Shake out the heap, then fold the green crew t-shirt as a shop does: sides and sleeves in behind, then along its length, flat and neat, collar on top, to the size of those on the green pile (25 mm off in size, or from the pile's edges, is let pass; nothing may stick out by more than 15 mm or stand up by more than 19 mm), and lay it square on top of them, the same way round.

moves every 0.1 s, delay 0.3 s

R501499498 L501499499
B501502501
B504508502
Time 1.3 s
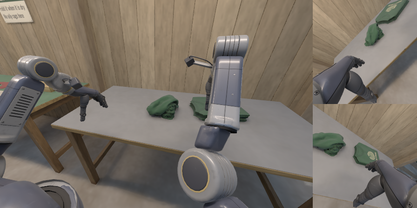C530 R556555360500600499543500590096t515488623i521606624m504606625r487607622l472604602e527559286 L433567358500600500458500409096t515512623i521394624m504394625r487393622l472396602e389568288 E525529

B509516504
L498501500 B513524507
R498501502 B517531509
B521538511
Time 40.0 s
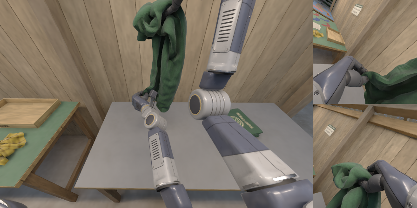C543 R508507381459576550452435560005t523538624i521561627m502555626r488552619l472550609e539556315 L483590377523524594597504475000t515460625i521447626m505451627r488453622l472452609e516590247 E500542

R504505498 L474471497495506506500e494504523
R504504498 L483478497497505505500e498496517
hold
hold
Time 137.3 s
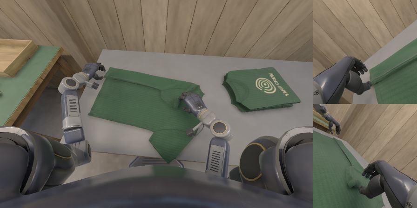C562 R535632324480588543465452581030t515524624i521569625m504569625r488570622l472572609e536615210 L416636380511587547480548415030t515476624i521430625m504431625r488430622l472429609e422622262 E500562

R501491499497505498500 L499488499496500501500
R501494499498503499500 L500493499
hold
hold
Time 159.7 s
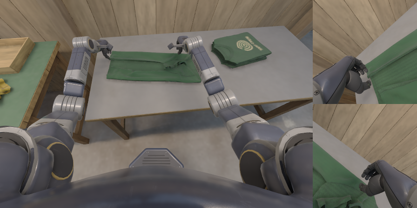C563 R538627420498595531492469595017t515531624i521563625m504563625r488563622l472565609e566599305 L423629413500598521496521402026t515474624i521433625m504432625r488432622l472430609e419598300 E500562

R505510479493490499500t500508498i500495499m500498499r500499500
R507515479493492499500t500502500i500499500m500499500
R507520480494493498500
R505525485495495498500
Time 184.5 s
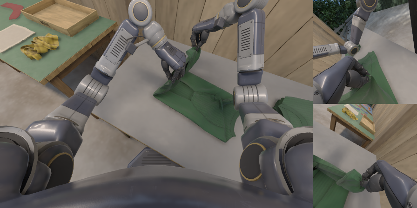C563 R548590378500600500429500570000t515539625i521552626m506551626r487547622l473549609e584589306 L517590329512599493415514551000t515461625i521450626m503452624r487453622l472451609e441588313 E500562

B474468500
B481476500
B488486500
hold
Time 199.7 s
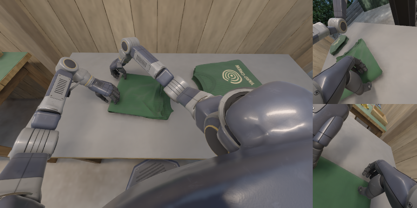C559 R446632383507600498403507523036t515521625i521572625m504573625r488573622l473574609e524595330 L439632339507600498402507516036t515479624i521428626m504427626r487427622l472425609e409590272 E472558

hold
hold
L500499499
hold
hold
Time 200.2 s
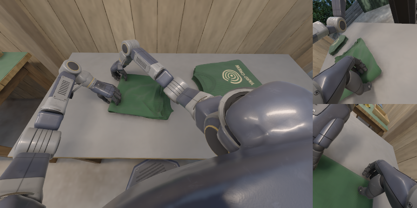C559 R446634383508600498403508522036t515521625i521572625m504573625r488573622l473574609e523596329 L440634339508600498402508517036t515479624i521428625m504427626r487427622l472425609e410591272 E472558

hold
hold
hold
Rt499500500
hold
hold
hold
hold
Rt500500499
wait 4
R500500499t500500501 L500500499
R501502499 L500503499
R501503499 L501505499
R501503499 L501505498
R500502499
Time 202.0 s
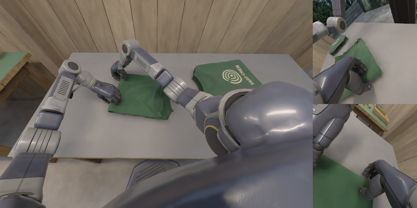C559 R446634383508600498403508522037t515521624i521572625m504573625r488573622l473574609e523596329 L440634339508600498402508517036t515479624i521428625m504427626r487427622l472425609e410591272 E472558

Rt500501500 L500502499
L500502499500500500500i500499500
R501501500500499500500
hold
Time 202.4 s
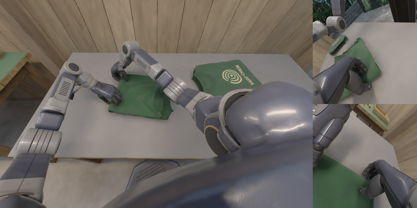C559 R446635383508600498403508522037t515521625i521572625m504573625r488573622l473574609e523596329 L440635339508600499402508517036t515479624i521428625m504428625r487427622l472425609e411592272 E472558

Rt500501500
L500502499i500499500
hold
L501502499
Rt500501500
hold
Li500498501
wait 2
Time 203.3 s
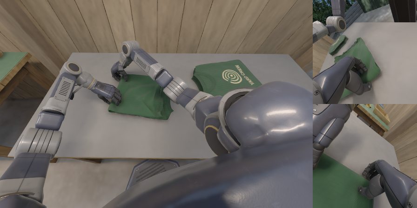C559 R446635383508600498403508521036t515521625i521572625m504573625r488573622l473574609e523596329 L440635339509600499402509517036t515479624i521428625m504428625r487427622l472425609e411592273 E472558

hold
Lm500498501
Rt499502499
hold
Rt499506500i500495500m500495500r500495500l500495500 Lt500495500i500505500m500504500r500505500l500505500
R501501499t500504500
R502500499t500504500i500495500m500495500r500495500l500495500 L502503498i500506500m500505500r500505500l500505500
R502500499t500505500i500495500m500495500r500495500l500495500 L502503498t500496500i500507499m500505500r500506500l500505500
R502501499i500495500m500495500r500495500l500495500 L501502499t500496500i500507499m500505500r500506500l500505500
R502501499t500504500i500494500m500495500r500495500l500495500 L501503499t500495500i500506500m500505500r500506500l500505500
R503501499t500505500i500494500m500495500r500495500l500495500 L502503499t500495500i500506500m500505500r500506500l500505500
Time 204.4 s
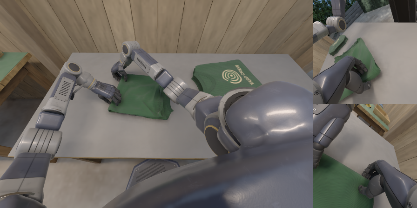C559 R447635383508600498403508521028t515524624i521567625m504568625r488568622l473570609e523596329 L441635339509600499402509517029t515475624i521432626m504431625r487432622l472430609e411592273 E472558

R503502499t500506500i500494500m500495500r500495500l500495500 L502502498t500495500i500506500m500505500r500506500l500505500
R503502499t500506500i500493500m500494500r500494500l500495500 Lt500495500i500507499m500505500r500506500l500505500
R503501499t500507499i500492499m500494499r500494500l500495500 L501503498t501494500i500508499m500505500r500506500l501505500
Rt500508499i500491499m500494499r500494500l500495500 Lt501493499i500508499m500506499r500506500l501505500
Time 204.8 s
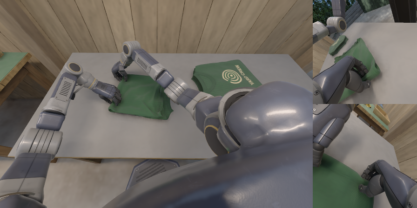C559 R447635383508600498403508521020t515527625i521561626m504562626r488562622l473563609e524597329 L441635339509600499402509517020t515471625i521437626m504436625r487440622l472437609e411592273 E472558

R502502499i500492499m500494500r500494499l500495500 L500503499t501492499i500502499m500506499r500506499l500505500
Rt500502499i500492498m500495500r500494499l500494500 L500503499t501497499m500506500r500506499l500505500
Rm500494500r500494500l500494500 Lm500505500l500505500
Ri500497499m500494499 Lt501493498i499504499m500501499r501498500l500502500
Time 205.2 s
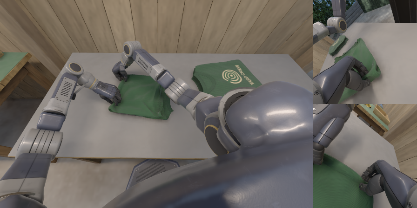C559 R448635383508600498403508521009t515532625i521555626m504556625r488555622l472557609e525597329 L442635339509600499402509517013t514469625i521441626m504440626r487447622l473443609e411592272 E472558

Rt500508499i500497499m500499499 Lt503478493i499511496m500504497l500499500
Rt502523493i499490496m501496497 Lt504465486i499517493m501507496
Rt503536485i498482491m501492495r500499499 Lt505461481i499520491m501509496
R501502499t505542480i497478489m501489494 L500503498
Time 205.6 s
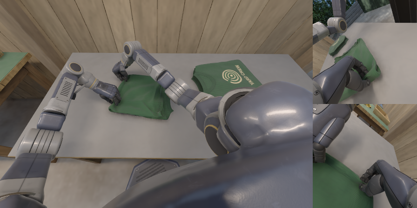C559 R448635383508600498403508521006t515529625i521549625m504550626r487548622l472550610e525597329 L442635339509600499402509517012t514469625i521441626m504444626r487451622l472449609e411592273 E472558

Rt505540480 Lm500510496
Li496519491r500502499
Rt505540480i497476488
Lt505464481i496520491l500501500
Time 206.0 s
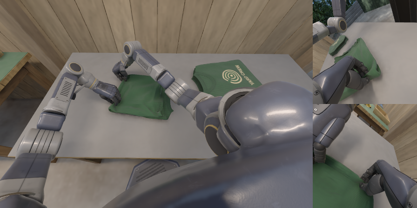C559 R448635383508600498403508521003t515533625i521550626m503551625r487548622l472549609e525597329 L442635339508600499402508517004t515462624i523444625m505444625r488447622l472447609e411592272 E472558

Ri497476488 L501502498
R501497499m503488494e499495500 L501498498m501511495r500502500e501495500
R501490499e499487500 L501491498e501488500
R501482499e499481500 L500483498e501482500
R501475499e499478501 L500475498r500502499e500478501
R500474499e498477501 L501475498e500478501
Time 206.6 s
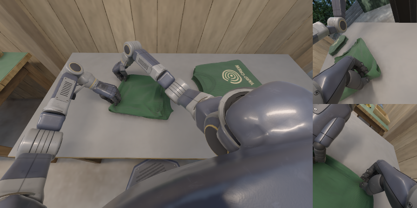C559 R449635383508600498403508521002t515534625i522551626m502551625r487548622l472549609e525597329 L442635339508600499402508517003t515462624i523444625m504444625r487448622l472448609e411592272 E472558

R500477499e498478501 L501478498e501479501
R500479499e499478501 L500479499e501479501
R500479499e499479501 L500480499e501479502
R500480499e498480500 L500481499e501479501
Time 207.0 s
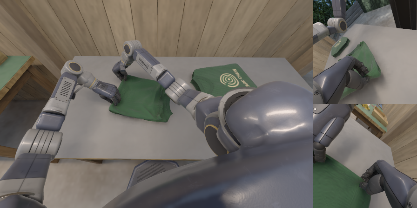C559 R449634383508600498403508521002t515534625i522551626m502550626r487548622l472549609e525597329 L442634338508600499402508517003t515462624i523444625m504444625r487448622l472448609e411592272 E472558

R501482499e498480500 L500482498e501480501
R501481499e499479500 L500481499e501479501
R500480499e499479501 L500480499e501479501
R500482499e498480500 L501482499e501480501
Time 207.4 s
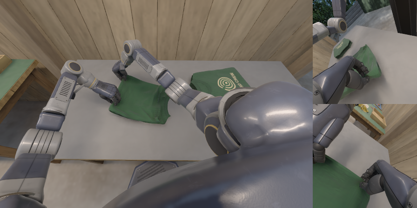C559 R449634383508600498403508522002t515534625i522551626m502550626r487548622l472549609e525597328 L442634338508600499402508517003t515462624i523444625m504444625r487448622l472448609e411592272 E472558

R501488499e499482499 L501488498e502482501
L500495498
R500499499
hold
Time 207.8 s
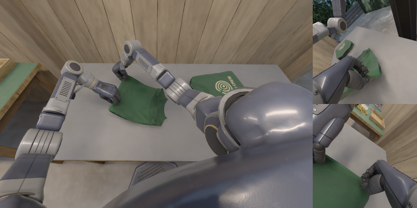C559 R449634383508600498403508521002t515534625i522551626m502550626r487548622l472549609e525597328 L442634338508600499402508517003t515462624i523444625m504444625r487448622l472448609e411592272 E472558

R500498499
hold
hold
hold
